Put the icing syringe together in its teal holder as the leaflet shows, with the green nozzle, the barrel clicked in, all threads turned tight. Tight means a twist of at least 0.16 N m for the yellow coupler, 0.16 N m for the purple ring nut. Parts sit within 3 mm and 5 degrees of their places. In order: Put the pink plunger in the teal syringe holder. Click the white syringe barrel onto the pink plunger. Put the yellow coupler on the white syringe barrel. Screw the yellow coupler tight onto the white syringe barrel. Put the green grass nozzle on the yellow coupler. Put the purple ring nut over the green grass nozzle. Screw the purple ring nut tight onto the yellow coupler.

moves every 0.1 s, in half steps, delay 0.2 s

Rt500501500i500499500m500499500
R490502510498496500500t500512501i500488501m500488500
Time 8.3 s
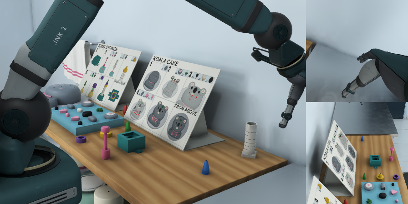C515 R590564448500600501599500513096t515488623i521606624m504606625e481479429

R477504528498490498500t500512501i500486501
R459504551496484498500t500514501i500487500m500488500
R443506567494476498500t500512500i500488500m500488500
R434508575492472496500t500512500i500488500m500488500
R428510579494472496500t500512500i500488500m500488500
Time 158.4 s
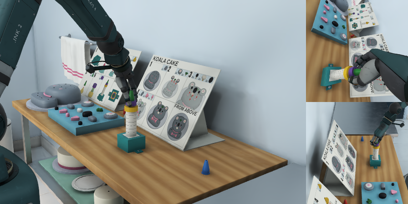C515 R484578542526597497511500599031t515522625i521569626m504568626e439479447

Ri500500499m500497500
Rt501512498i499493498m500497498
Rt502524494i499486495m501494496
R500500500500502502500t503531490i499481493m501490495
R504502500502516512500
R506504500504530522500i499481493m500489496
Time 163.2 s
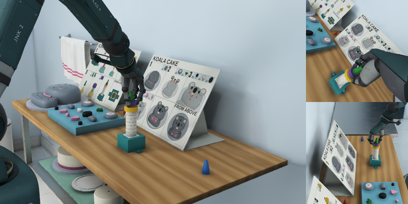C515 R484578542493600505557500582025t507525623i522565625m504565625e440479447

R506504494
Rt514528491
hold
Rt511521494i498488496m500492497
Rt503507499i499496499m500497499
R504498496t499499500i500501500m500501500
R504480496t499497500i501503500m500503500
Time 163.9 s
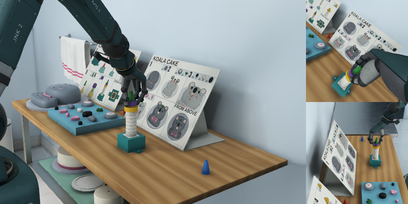C515 R484578542485598515570500572027t511524624i522566625m504566624e440478446

R504458496500500500500t500495500i501504500m500505500
R500448496498492494500t503484500i500517500m500516501
R496452496496482488500t504477500i499526500m500522501
R494458494494476484500t504482500i499521500m500520500
R492462492494474482500m500512500
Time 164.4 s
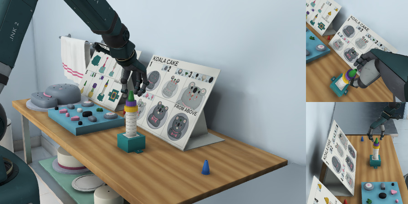C515 R484570541487598514567499574051t512513624i522578626m504578625e439476443

R492468494494472480500
R490474494492472480500
R490474494492472480500
R490476492494474480500
R490478492494474480500
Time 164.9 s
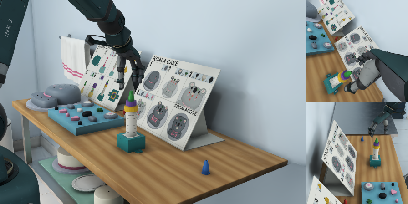C515 R483561539502600505546494589080t515499624i522594625m504594626e435474438

R490480492492472480500
R492480492492472480500
R492480492492474480500
R492482492494474480500
R490482492494474480500
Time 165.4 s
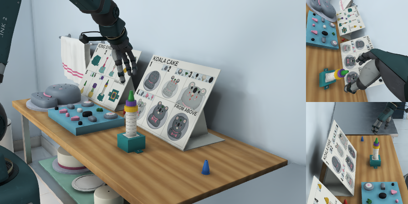C515 R481555537521598501521494598080t515499624i522594625m504594626e432472433

R490484492494474480500
R492486492494478482500
R494490494496482486500
R496494496496488490500
hold
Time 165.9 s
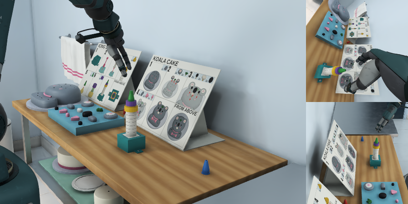C515 R480550535537593502499498600080t515499624i522594625m504594626e430470429

hold
hold
hold
hold
hold
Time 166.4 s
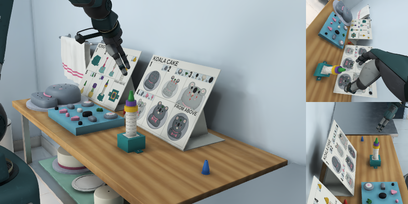C515 R479550534540591503493500600080t515499624i522594625m504594626e429470429

hold
hold
hold
hold
hold
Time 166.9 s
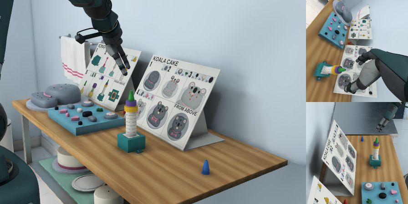C515 R479550534540591503493500600080t515499624i522594625m504594626e429470429

done
